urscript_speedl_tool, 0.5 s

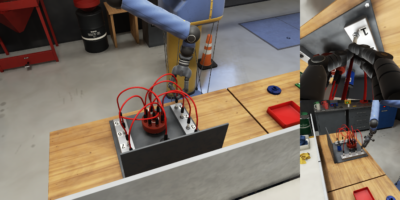R 119 859 991, -22 91 -35, 96 14 -25, 0, tips 0 -4 174, 15 5 175, -15 15 180. Base. Camera 1003, -3 67 74, 100 4 0

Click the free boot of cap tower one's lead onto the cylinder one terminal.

speedl(in_tool([0.000, 0.000, 0.000, 0.00, 0.00, 0.00]), a=5)
rq_move(255)
set_thumb([0.000, 0.032, -0.026])
set_index([0.000, -0.026, -0.016])
set_middle([0.000, -0.028, -0.018])
set_base([0.000, 0.000, 0.000])
